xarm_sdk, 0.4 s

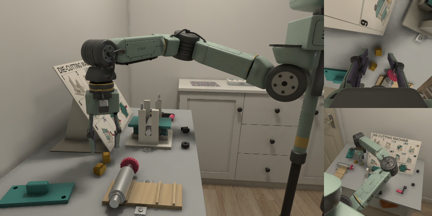R 729 209 841, 0 0 -100, -88 -48 0, 53. Base. Camera 444 753 1118, 21 -94 -28, -97 -22 2
arm.set_servo_cartesian([729.0, 208.7, 841.1, 179.9, 0.1, -61.4])
arm.set_gripper_position(372)
base.move(0.0, 0.0, 0.0)

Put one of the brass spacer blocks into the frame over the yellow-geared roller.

arm.set_servo_cartesian([728.9, 208.0, 837.5, 180.0, 0.1, -61.3])
arm.set_gripper_position(341)
